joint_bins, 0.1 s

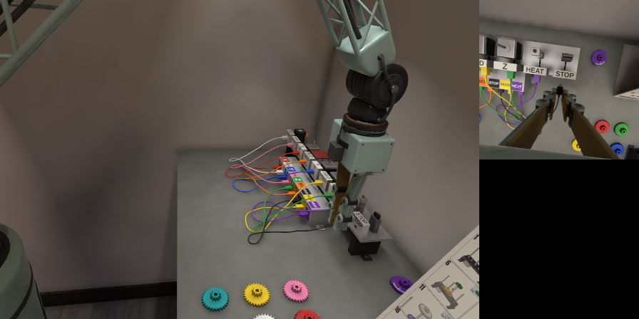R joints 37 40 103 1 36 8, 654 -466 112, 2 0 -100, -72 -70 -1, 15. Torso joints 166. Base. Camera -18 -588 573, 75 48 -45, 56 -82 8

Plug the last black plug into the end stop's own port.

128 129 126 128 129 128 0 128 128 128 128
